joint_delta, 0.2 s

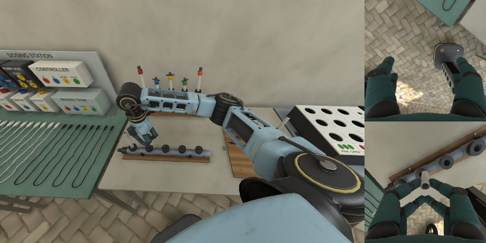R joints 73 23 -71 95 -105 103 36, 464 -53 948, 0 0 -100, -85 -53 0, 10, tips 19 -13 130, 19 13 130, -19 5 128, -19 -6 128. L joints 120 95 -96 127 -77 110 -56, 328 377 1067, 0 0 -100, 0 -100 0, 112, tips 19 66 131, 19 -66 131, -19 -66 131, -19 66 131. Torso joints 689. Base. Head -29 47. Camera 123 -37 1389, 59 -34 -73, -49 -87 0

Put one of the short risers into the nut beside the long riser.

R499473491477490485489490t500514494i500478489m500486492r500514493 L500500500500501500501500 B500500500 E500500
